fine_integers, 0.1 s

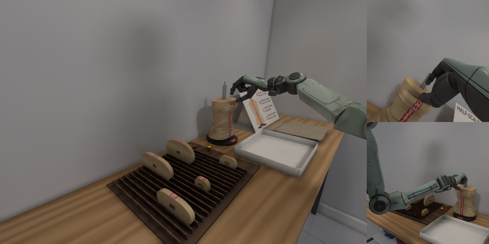R 579 -292 268, 70 -15 -70, 69 -13 71, 14, tips 20 32 148, 21 79 150, 8 52 89, -13 49 80. Camera 285 552 416, 57 -76 -31, -81 -59 -2
57878,-29238,26777,18828,15579,6404,1416,1962,3235,14845,2066,7918,15009,838,5204,8941,-1336,4862,7960

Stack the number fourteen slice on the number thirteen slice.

58267,-28049,27766,18223,17536,6184,894,1962,3635,14745,2066,7418,14909,831,5172,8875,-1332,4860,7906
